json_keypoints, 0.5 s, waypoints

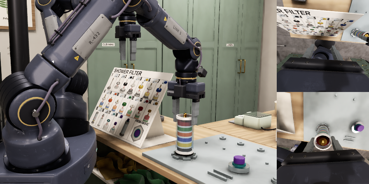R 461 68 135, 0 0 -100, 77 -64 -1, 56. L 269 300 324, 0 0 -100, 58 -82 0, 59. Base. Camera 324 -890 365, -1 99 -15, 100 1 0
{"right": {"points": [461.0, 67.4, 255.0, 431.5, 92.2, 135.2, 489.8, 43.8, 134.8]}, "left": {"points": [268.4, 299.8, 444.0, 291.5, 267.6, 324.0, 245.7, 332.1, 324.0]}, "base": [0.0, 0.0, 0.000]}

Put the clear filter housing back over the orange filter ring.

{"right": {"points": [459.8, 67.4, 253.6, 424.6, 97.1, 133.8, 494.9, 38.7, 133.5]}, "left": {"points": [268.3, 299.8, 444.1, 291.3, 267.7, 324.1, 245.5, 332.2, 324.2]}}
